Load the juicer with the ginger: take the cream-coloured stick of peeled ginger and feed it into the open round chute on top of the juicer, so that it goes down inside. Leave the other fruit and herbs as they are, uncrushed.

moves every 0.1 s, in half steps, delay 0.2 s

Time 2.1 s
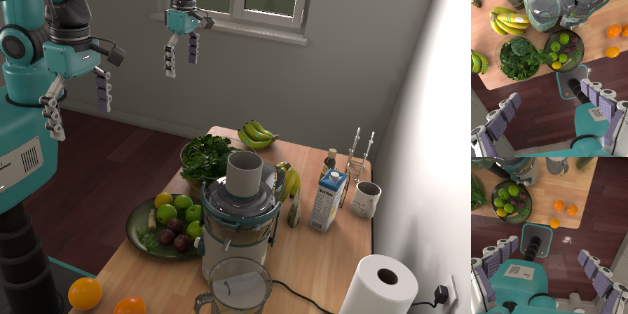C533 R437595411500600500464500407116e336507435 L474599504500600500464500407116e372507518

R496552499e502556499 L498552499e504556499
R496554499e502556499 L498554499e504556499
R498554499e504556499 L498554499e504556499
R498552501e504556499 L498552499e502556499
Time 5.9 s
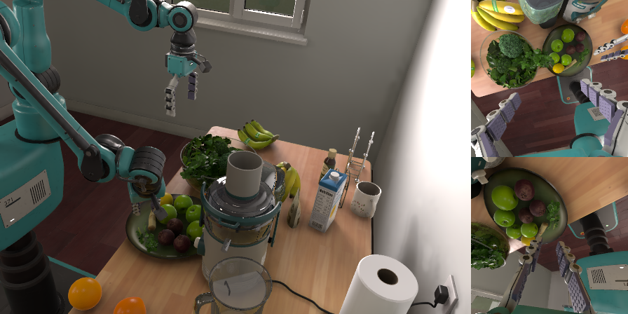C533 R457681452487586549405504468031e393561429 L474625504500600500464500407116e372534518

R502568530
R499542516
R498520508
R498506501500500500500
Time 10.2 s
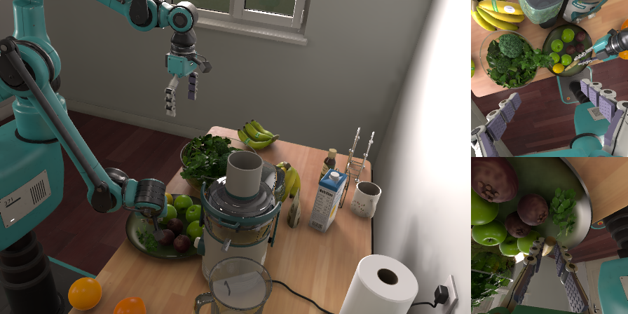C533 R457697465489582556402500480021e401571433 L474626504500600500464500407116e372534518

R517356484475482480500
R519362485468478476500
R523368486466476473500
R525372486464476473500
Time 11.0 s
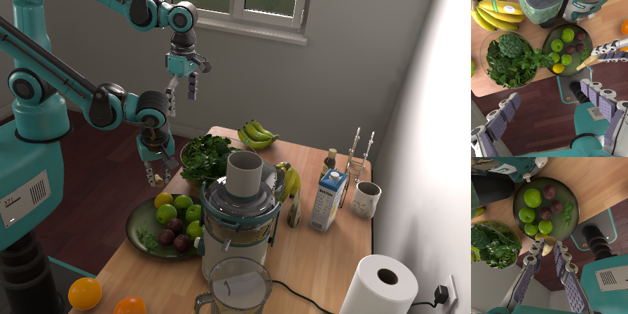C533 R465654460501597524411512457021e372544439 L474626504500600500464500407116e372534518

R543378481462474472500
R545380480462474472500
R550380477462476472500
R555384477462476472500
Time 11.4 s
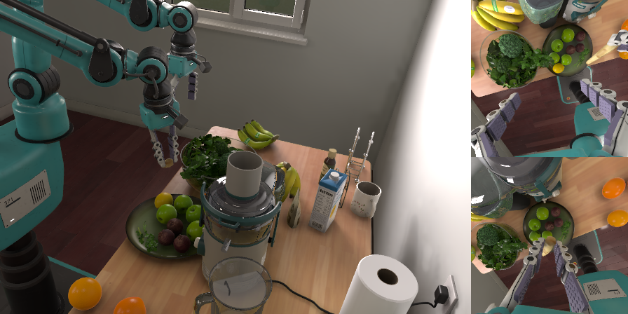C533 R472635457513599505420514442021e363540441 L474626504500600500464500407116e372534518

R560386474462474472500
R564390473462474472500
R570392468462474472500
R575396464463474470500
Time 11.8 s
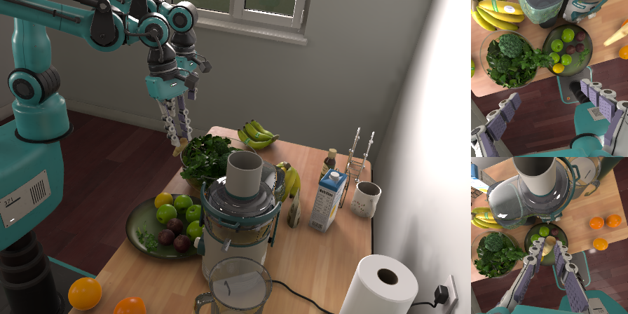C533 R481617453528595488431511428021e359539442 L474626504500600500464500407116e372534518

R583402460463474470500
R595410455466476473500
R607418448469480476500
R614436444476484482500
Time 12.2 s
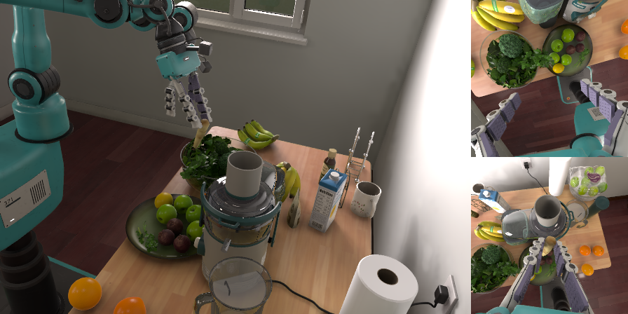C533 R496599446546585473444504417021e361539443 L474625504500600500464500407116e372534518

R615456442483490487500
R596476449
R571490463
R542496477
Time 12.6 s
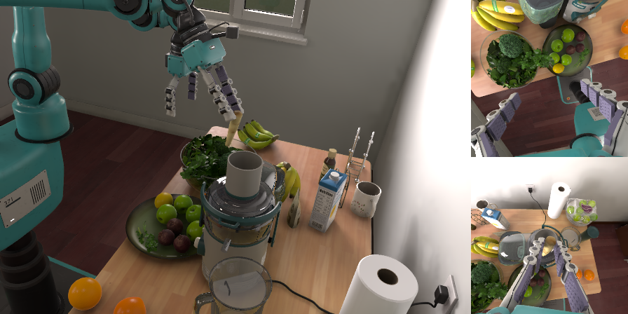C533 R512593439552580469449500414021e373545443 L474626504500600500464500407116e372534518

R518498489499498498500
hold
hold
hold
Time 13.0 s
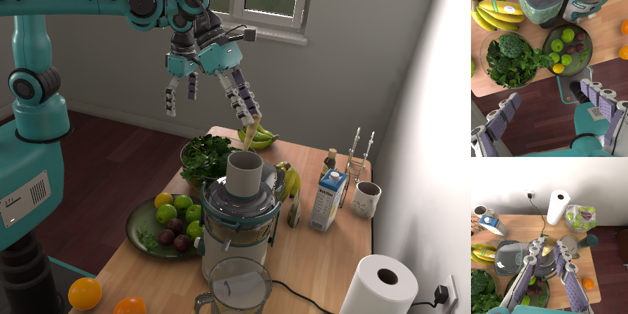C533 R518593436553579469450500414021e377548443 L474625504500600500464500407116e372534518

hold
hold
R501510498
R501528498502500501500
R502556499503500503500
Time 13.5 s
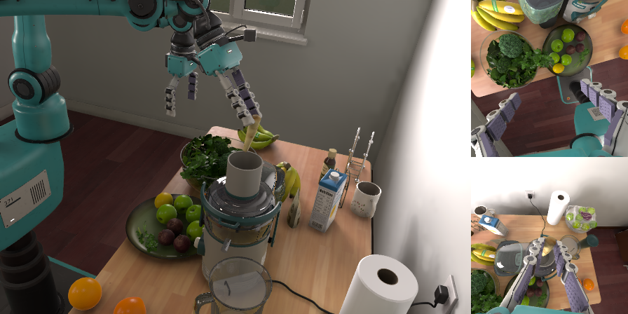C533 R518593436553579469450500413021e377548443 L474626504500600500464500407116e372534518

R504580499505500506500
R504598499506500508500
R502604499505500510500
R501596498
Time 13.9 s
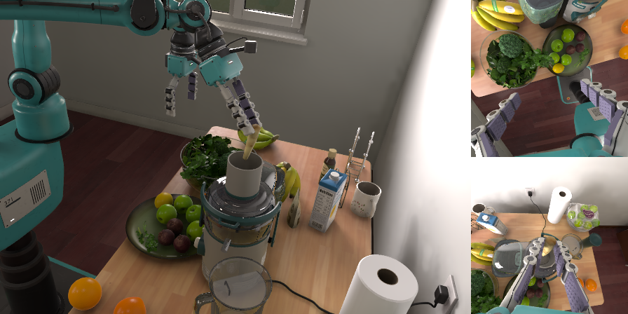C533 R519605436552580470450500413021e379549442 L474626504500600500464500407116e372534518

R499580498505500506500
R497560497
R496544499501500502500
R496532499
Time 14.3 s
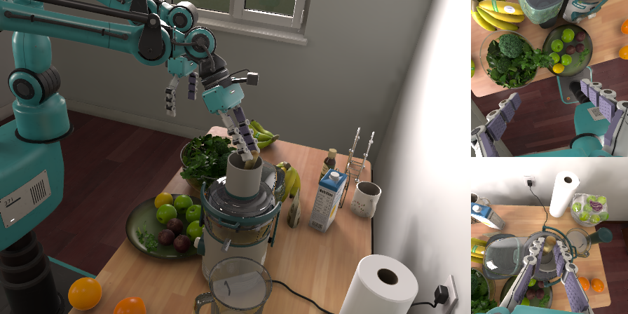C533 R520619436549583472450500413021e383552442 L474626504500600500464500407116e372534518

R496522499
hold
hold
hold
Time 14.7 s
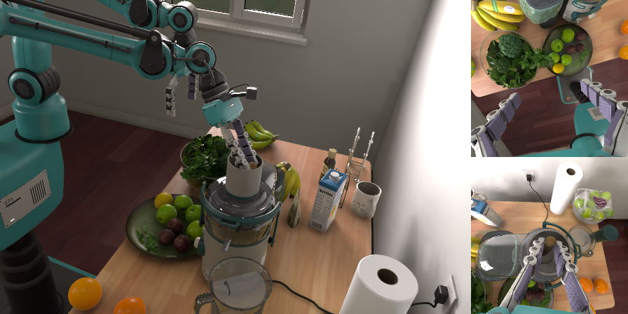C533 R520624436548583472450500413021e384553442 L474626504500600500464500407116e372534518

hold
R498496499500500500510
R498496499500500500506
hold
hold
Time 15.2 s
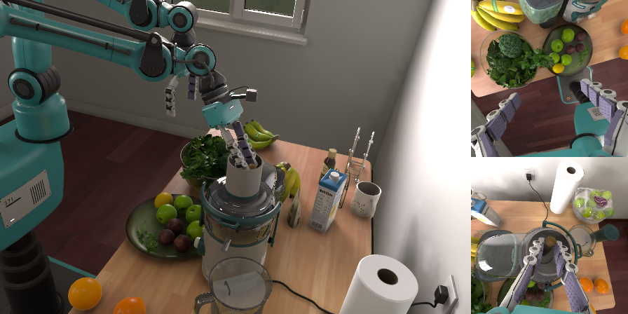C533 R520625436548583472450500413022e384553442 L474626504500600500464500407116e372534518

R496488501
R491472502
R484444506
R474414511
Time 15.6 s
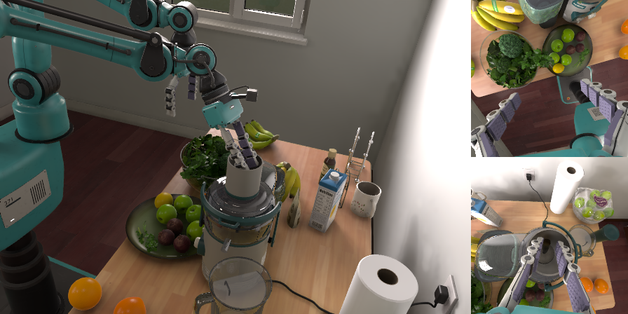C533 R520624436548583472450500413027e384552442 L474626504500600500464500407116e372534518

R466394517500500500522
R458386521
R458396521501500498540
R464418516501500498540
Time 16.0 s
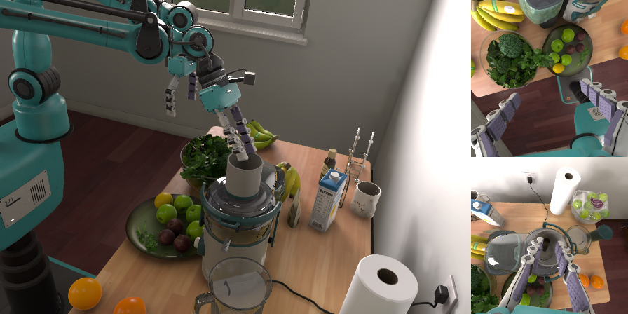C533 R515609438548583472450500413039e378548443 L474625504500600500464500407116e372534518

R474444511501500498527
hold
hold
hold
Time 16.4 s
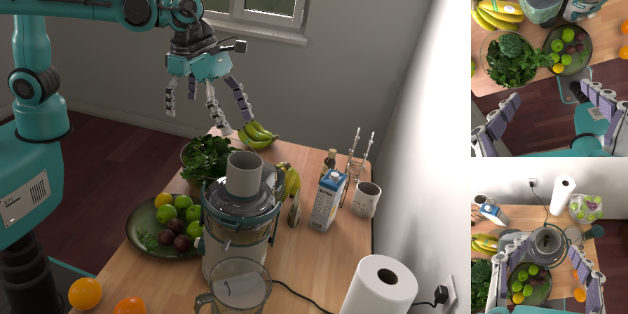C533 R511599441548583472450500413090e373545443 L474625504500600500464500407116e372534518

hold
hold
hold
hold
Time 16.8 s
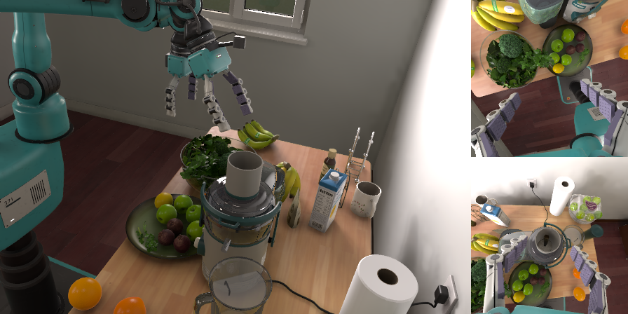C533 R511598441548583472450500413090e373545443 L474626504500600500464500407116e372534518

hold
hold
hold
hold
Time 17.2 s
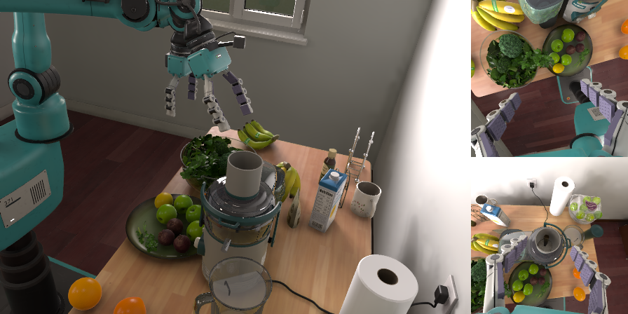C533 R511598441549583472450500413090e373545443 L474626504500600500464500407116e372534518

hold
hold
hold
hold
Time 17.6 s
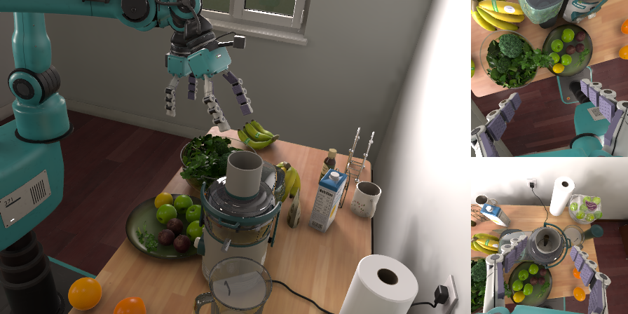C533 R511598441549583472450500413090e373545443 L474626504500600500464500407116e372534518

done
